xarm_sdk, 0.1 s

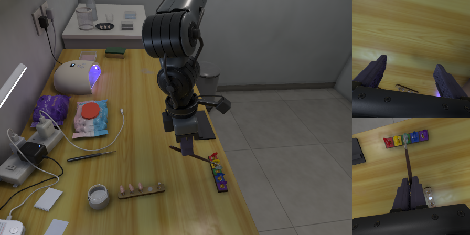R 392 -193 109, -17 0 -99, 4 100 0, 7. L 434 167 116, 12 0 -99, 0 100 0, 94. Base. Camera 512 207 540, -16 -76 -63, -99 16 7
right.set_servo_cartesian([392.0, -193.1, 108.8, -179.8, -9.8, 177.9])
right.set_gripper_position(65)
left.set_servo_cartesian([434.4, 167.0, 115.8, 179.9, 6.9, 180.0])
left.set_gripper_position(850)
base.move(0.0, 0.0, 0.0)

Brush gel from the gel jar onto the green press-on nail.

right.set_servo_cartesian([388.9, -192.3, 106.8, -179.8, -9.8, 177.8])
right.set_gripper_position(67)
left.set_servo_cartesian([434.2, 167.3, 115.8, 179.9, 6.8, 180.0])
base.move(0.0, 0.1, 0.0)
